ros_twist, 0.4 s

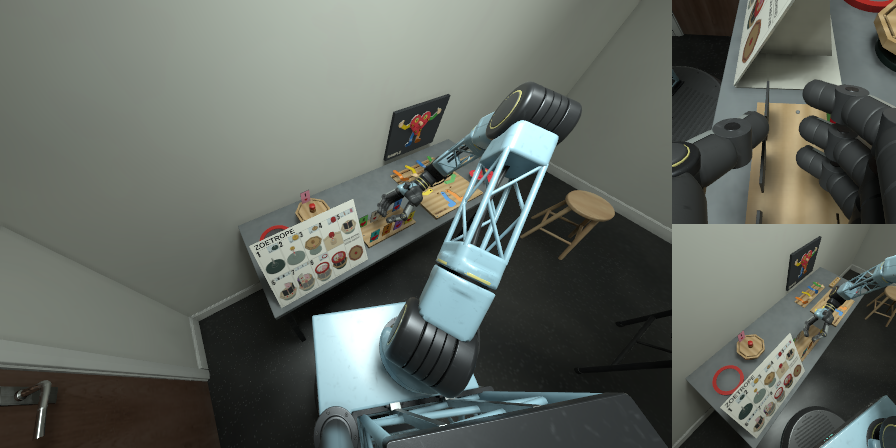R 593 -119 144, -30 76 -58, 93 37 0, 24, tips 0 -24 176, 30 23 178, 0 22 178, -30 22 178. Camera 13 192 917, 59 -8 -81, -14 -99 0

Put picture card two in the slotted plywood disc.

twist: {linear: {x: -0.030, y: -0.039, z: -0.104}, angular: {x: -0.01, y: 0.00, z: 0.01}}
gripper: {position: 0.024}
thumb: {thumb_x: 0.000, thumb_y: 0.000, thumb_z: 0.000}
index: {index_x: 0.000, index_y: 0.000, index_z: 0.000}
middle: {middle_x: 0.000, middle_y: 0.000, middle_z: 0.000}
ring: {ring_x: 0.000, ring_y: 0.000, ring_z: 0.000}
